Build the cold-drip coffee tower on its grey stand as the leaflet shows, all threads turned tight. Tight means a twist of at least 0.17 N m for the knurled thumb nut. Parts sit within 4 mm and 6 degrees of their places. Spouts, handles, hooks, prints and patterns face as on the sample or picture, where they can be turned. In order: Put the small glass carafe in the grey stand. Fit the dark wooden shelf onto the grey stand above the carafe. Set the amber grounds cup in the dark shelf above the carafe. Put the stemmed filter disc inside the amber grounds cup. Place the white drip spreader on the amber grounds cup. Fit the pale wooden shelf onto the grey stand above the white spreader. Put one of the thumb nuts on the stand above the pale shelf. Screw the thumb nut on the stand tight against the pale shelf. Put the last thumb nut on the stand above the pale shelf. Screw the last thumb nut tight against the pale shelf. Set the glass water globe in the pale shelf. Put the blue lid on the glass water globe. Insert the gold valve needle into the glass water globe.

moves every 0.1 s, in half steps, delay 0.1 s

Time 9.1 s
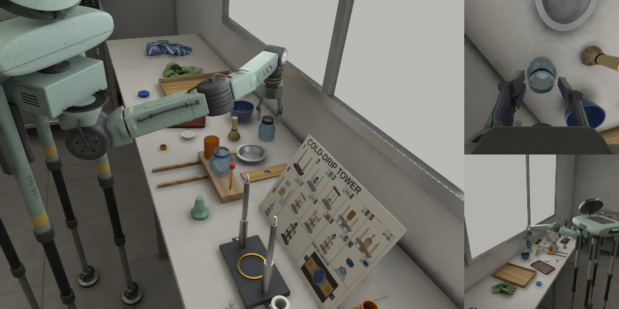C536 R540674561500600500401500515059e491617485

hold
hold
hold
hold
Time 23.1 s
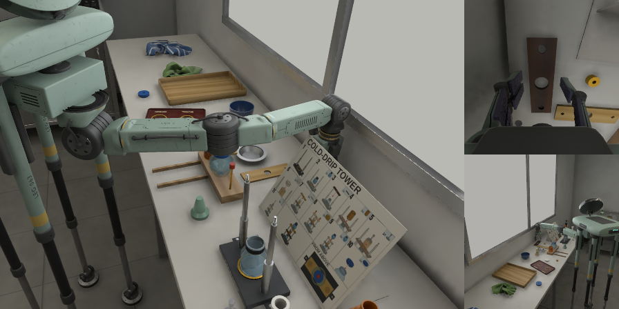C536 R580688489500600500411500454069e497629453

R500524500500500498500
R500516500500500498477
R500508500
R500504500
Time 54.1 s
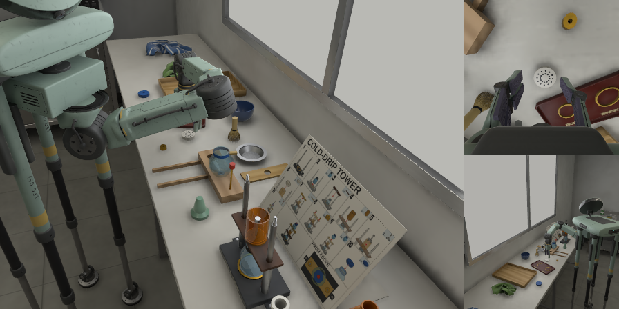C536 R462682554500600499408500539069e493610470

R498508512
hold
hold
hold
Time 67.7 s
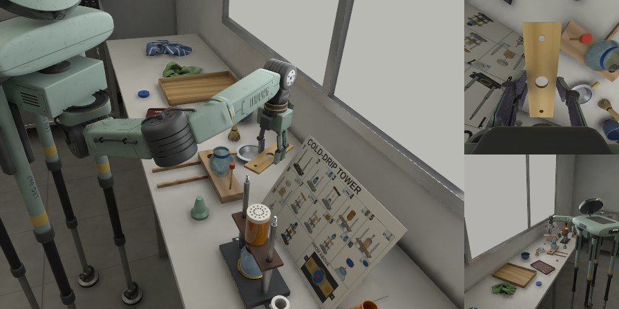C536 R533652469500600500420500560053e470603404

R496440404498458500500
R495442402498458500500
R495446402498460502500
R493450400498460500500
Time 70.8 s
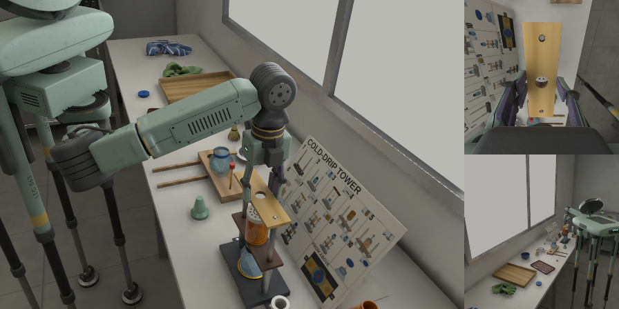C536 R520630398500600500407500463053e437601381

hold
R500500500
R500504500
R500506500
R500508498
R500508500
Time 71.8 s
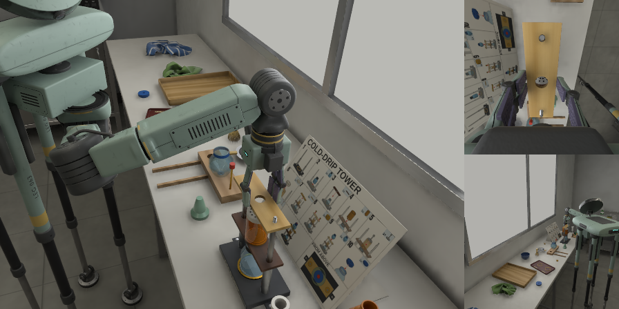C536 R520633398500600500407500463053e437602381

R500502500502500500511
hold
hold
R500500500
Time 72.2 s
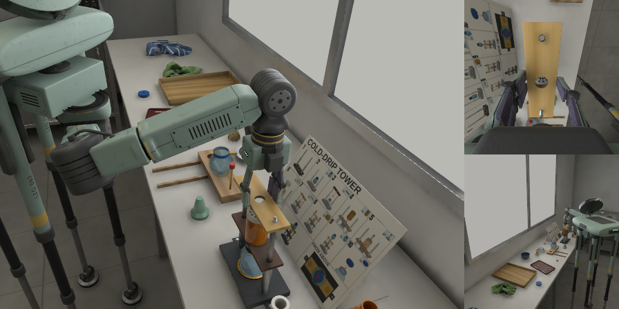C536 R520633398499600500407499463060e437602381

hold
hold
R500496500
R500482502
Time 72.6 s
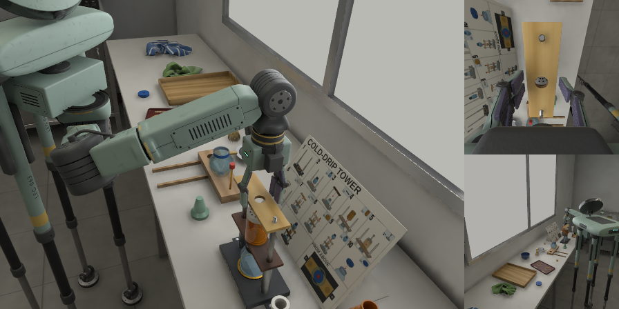C536 R520633398499600500407499463065e437602381

R497466509500500500475
R489456532
R478456556498500498500
R468472582
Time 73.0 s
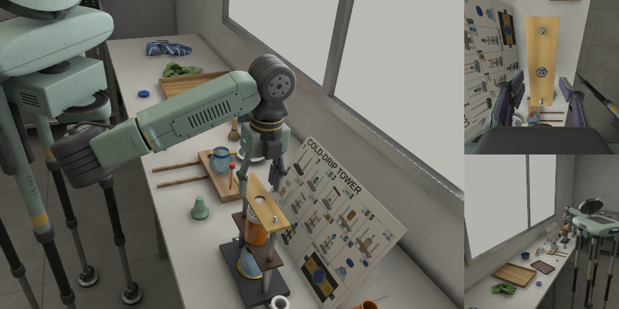C536 R519626402499600500407499463065e437599382

R460494599
R457516605
R457526607500502500500
R457534607
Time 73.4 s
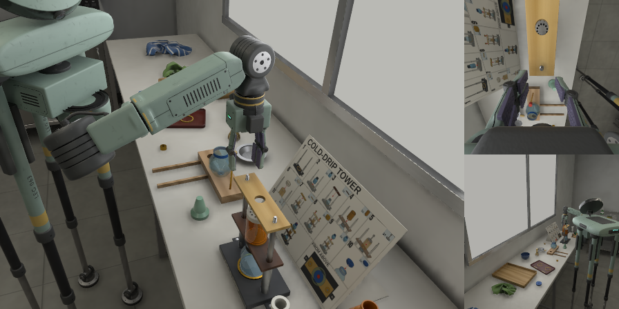C536 R511626422500600498407500463046e435595383

R459536605
R458540601
R458542599500500502500e530504510
R458544599e544516510
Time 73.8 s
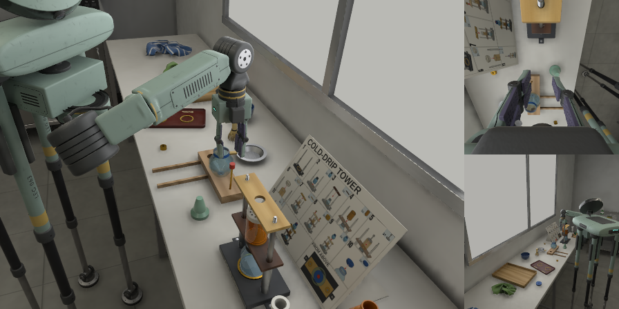C536 R502633443501600497407500464040e437594385

R460544601e547510515
R458544599502500500500e554516520
R456544600e563520527
R454546600e566516535
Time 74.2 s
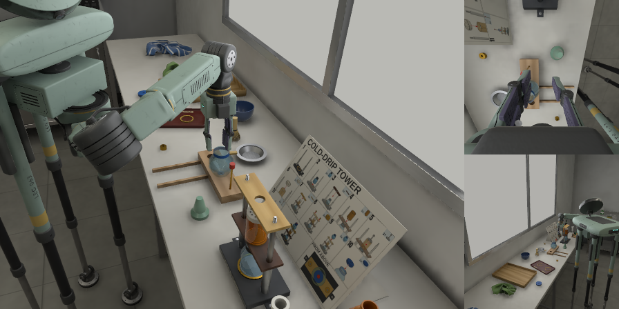C536 R493642464501600497407500464040e446596388

R454544600e577520543
R450542596e578522549
R447544595e584530558
R443542591e573518566
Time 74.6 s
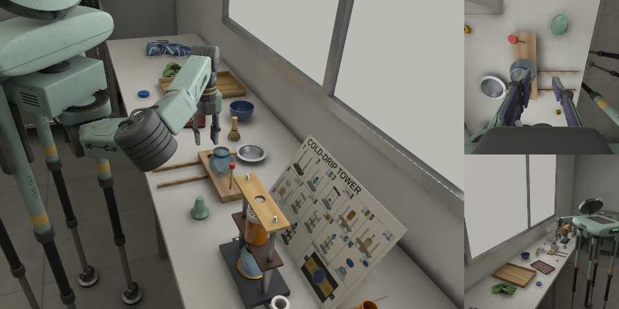C536 R483652484501600497407500464040e462599397

R439540590e574520574
R434538587e571520580
R430540585e561508586
R429542581502500502500e556512593
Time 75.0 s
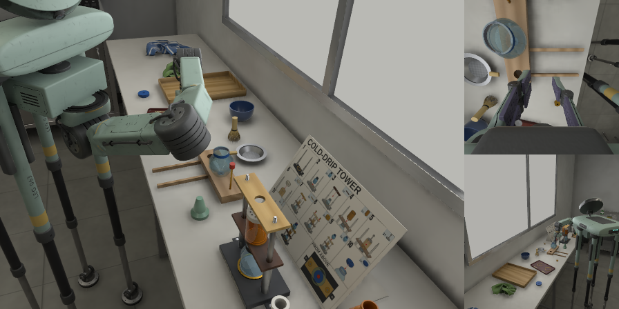C536 R470660503501600497407500464040e477603412

R429542579504500501500e555524599
R427548578e548518604
R430552571e532504606
R431556569
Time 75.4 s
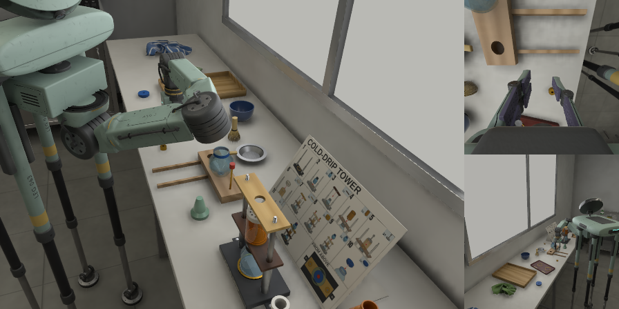C536 R455670519500600498407500464040e488606434

R440556561
R451550552504498501500
R462540540
R478526526
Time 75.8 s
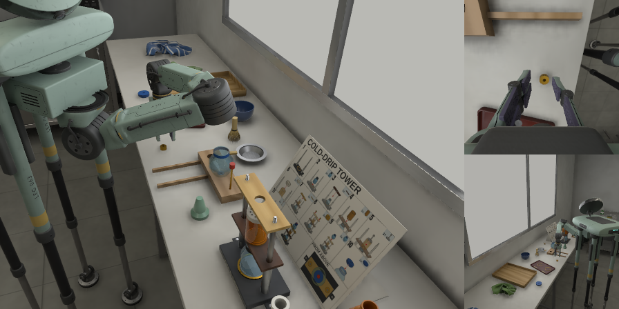C536 R443681531500600499407500463040e492606455

R488514514
R495506507
hold
hold
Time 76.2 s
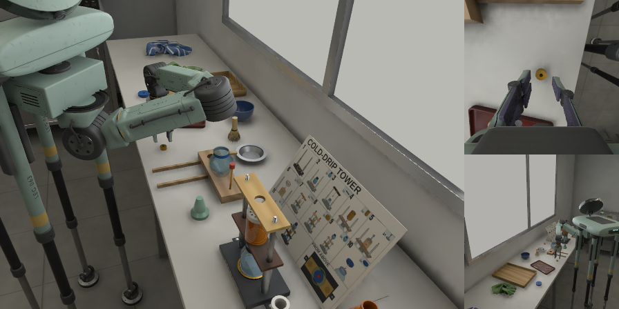C536 R440684534500600500407500463040e492608462

hold
R500514500
R500526500
R500534500
R500534500
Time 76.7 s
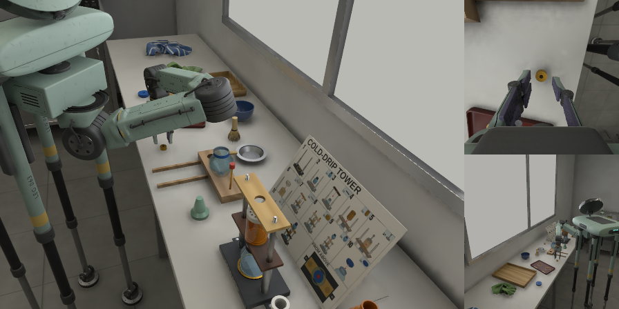C536 R440686534500600500407500463040e493609462

R500528500
R502518500500500498478
R500510500
hold
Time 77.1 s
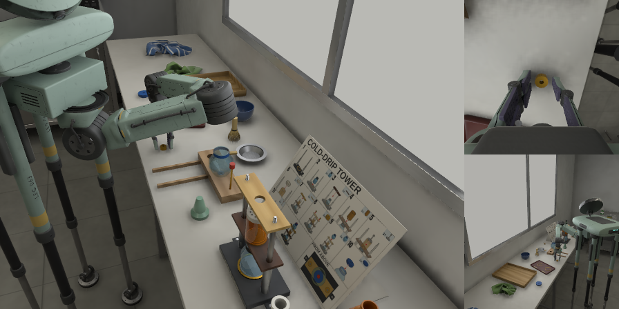C536 R440692534500600500407500463039e493611464

R500502500
hold
hold
hold
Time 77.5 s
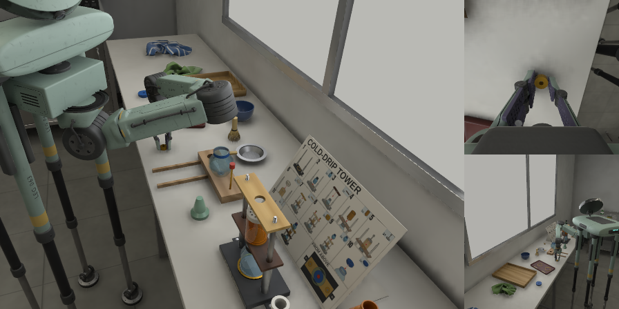C536 R440693534500600500407500463023e493611464

R500500500500500500493
R500500500500500500504
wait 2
R502484498
R505466495
R518442483502496502500
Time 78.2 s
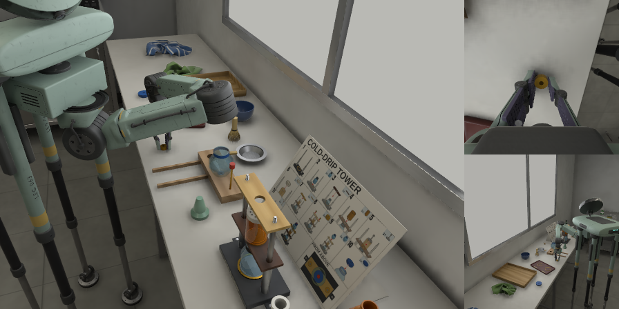C536 R440692534500600500407500463023e493611464

R530426471502490502500
R546422455502486502500
R558430443502482502500
R565440434505480503500
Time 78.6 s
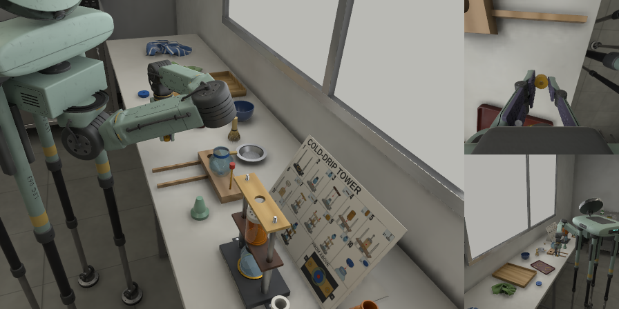C536 R446678528500600502409500458023e492606449

R568448429505478503500e476532380
R568452427502478502500e474538391
R570454425502478502500e467538400
R567456423500478502500
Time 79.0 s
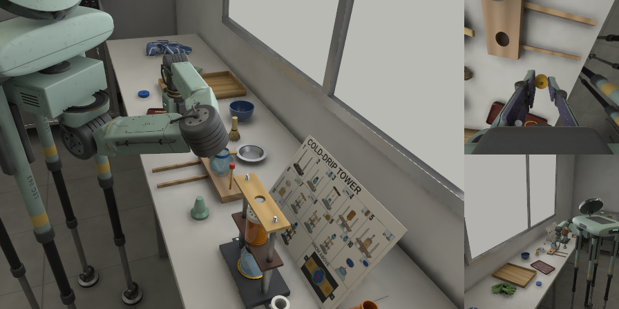C536 R462665512497600506418501443023e485614419

R565456422500478502500
R565454418500476502500e450508423
R560454414500478500500e432470423
R556452413498478498500e427456430
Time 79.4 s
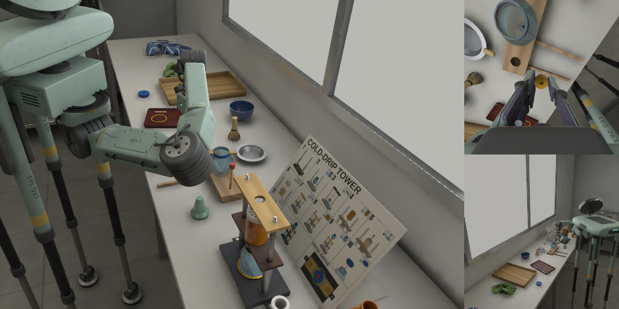C536 R473657498494600506427500432023e478618406

R550450414498478498500e431462442
R548452414498478498500e434468451
R548452412498480498500e431460458
R547452408498480498500e436468465
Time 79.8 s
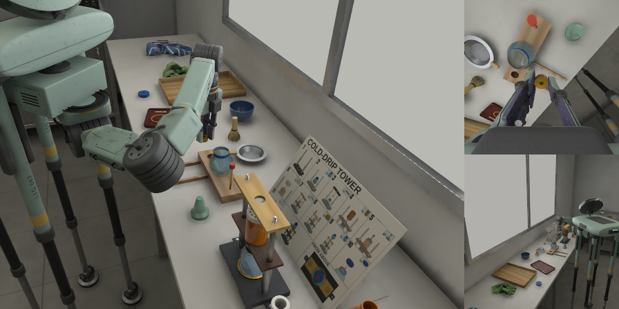C536 R484646480494600505438501421023e463610393

R547450408498480498500e439468471
R545452408497478496500e452480479
R545452408497478496500e455478482
R543456411497478496500e460478488
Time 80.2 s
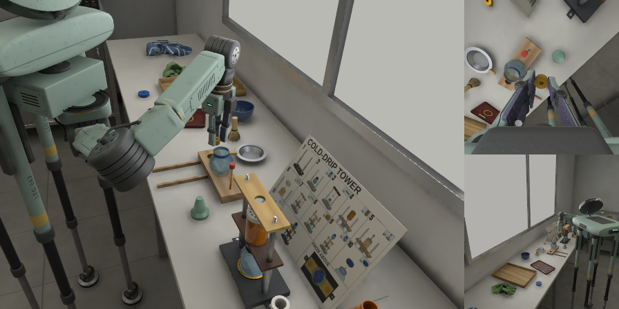C536 R495635458495600503452501412023e448603385

R547458406495478497500e466480491
R547460406497478496500e467476495
R545464406497480496500e475484496
R544470404497478496500e483494494
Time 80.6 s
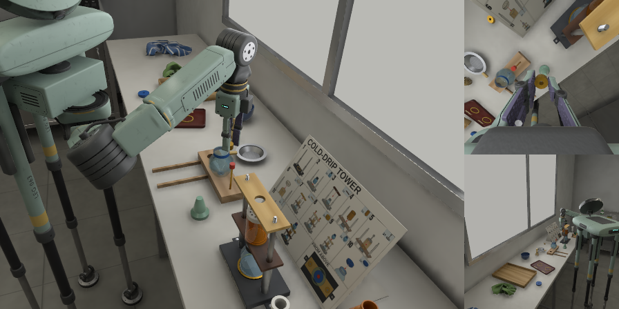C536 R504626439497600502466501406023e442599384

R545482408497478496500e484488498
R541494419497482496500e488490500
R533500434497486496500e495502497
R525506454497488496500e501510496
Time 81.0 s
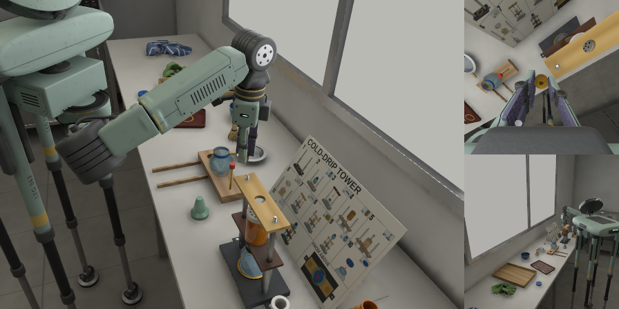C536 R512623422498600501478500402023e439598384

R518510469500492498500
R510508482
R504504489500498498500
R503502495
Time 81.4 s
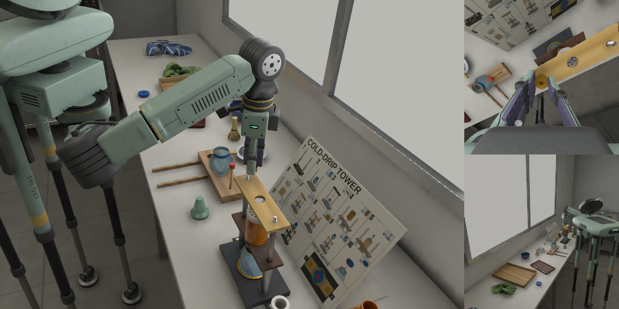C536 R516624415500600501484501401023e440600383

hold
hold
hold
R498500500
R496502501
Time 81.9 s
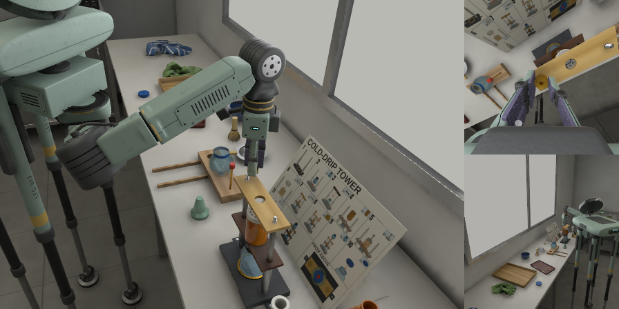C536 R516624414500600500485500401023e440600383

R492504501
R490506501
R490506501500500502500
R492506501
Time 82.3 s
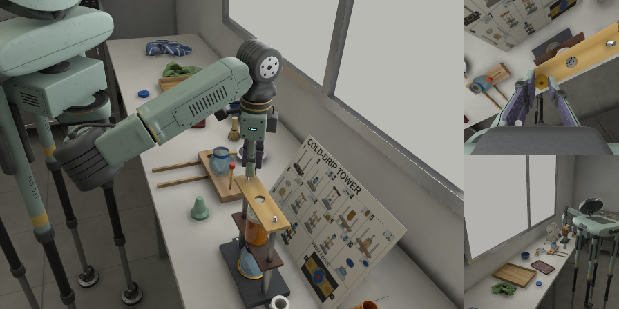C536 R515625414501600500485500401023e438600382

R494506501
R496508501
R498510500
R500510500
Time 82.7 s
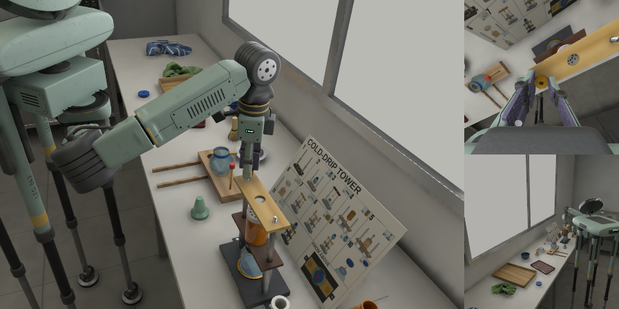C536 R513627414500600500485500401023e437602381

R500510500
R500510500
R500512500
hold
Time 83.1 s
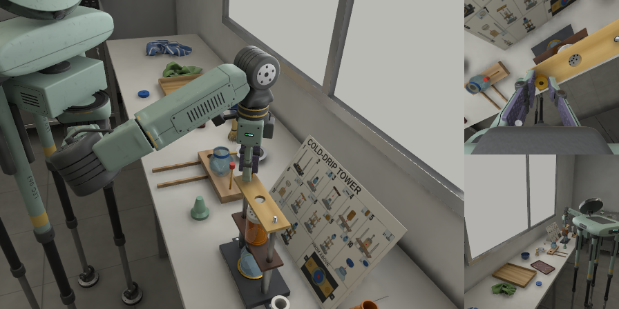C536 R513629414500600500485500401023e437603380

R500500500
hold
hold
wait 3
R498500500500544500500
